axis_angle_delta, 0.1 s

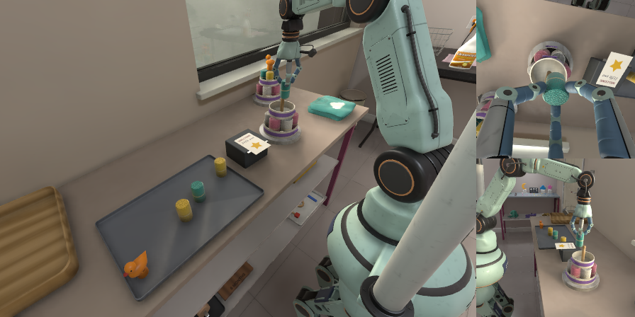R 498 -243 268, -1 0 -100, 36 93 0, 35, tips 0 -25 145, 22 13 146, -22 13 145. Base. Camera 9 504 595, 56 -52 -64, -71 -71 -5

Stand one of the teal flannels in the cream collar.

position: 0.0 0.1 -1.6; gripper: 2.0; thumb: 0.0 0.7 -0.3; index: -0.9 -0.6 -0.4; middle: 0.9 -0.5 -0.4
